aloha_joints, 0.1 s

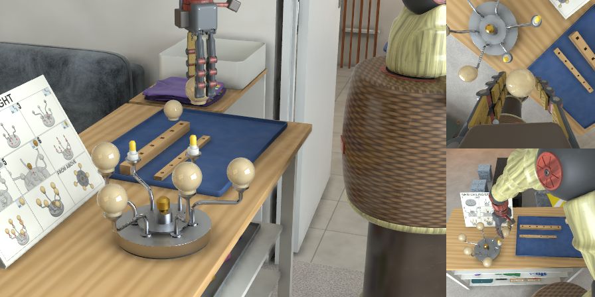R joints -15 8 33 96 -1 43 -12, 537 134 1152, 0 -1 -100, 46 -89 1, 55. Torso joints 411. Base. Camera 436 1673 1602, 3 -93 -36, -100 -3 0
[-0.263, 0.137, 0.575, 1.681, -0.016, 0.747, -0.201, 0.41, 0.411, 0.000, 0.000, 0.000]

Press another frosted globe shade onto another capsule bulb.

[-0.329, 0.225, 0.569, 1.601, 0.002, 0.749, -0.228, 0.34, 0.411, 0.000, 0.000, 0.000]
